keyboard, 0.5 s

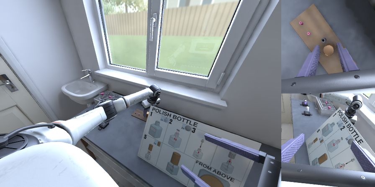R 181 315 142, -50 44 75, 78 -16 61, 128. L 55 550 541, -12 97 19, 84 0 54, 46. Base. Camera 590, 0 55 84, 100 0 0

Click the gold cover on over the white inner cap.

L> x45
